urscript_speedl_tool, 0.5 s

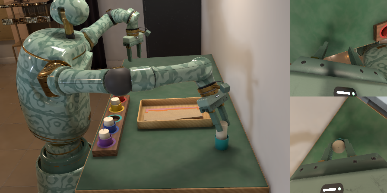R 227 573 903, 32 90 -31, -69 0 -72, 37. L -95 508 1525, -1 100 -1, -61 -1 -79, 64. Base. Camera 1467, -3 44 90, 100 8 0

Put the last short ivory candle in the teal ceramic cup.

speedl(in_tool([-0.019, 0.001, 0.036, 0.00, 0.00, 0.00]), a=5) # right
rq_move(183) # right
speedl(in_tool([0.000, 0.000, 0.000, 0.00, 0.00, 0.00]), a=5) # left
rq_move(106) # left
set_base([0.000, 0.000, 0.000])
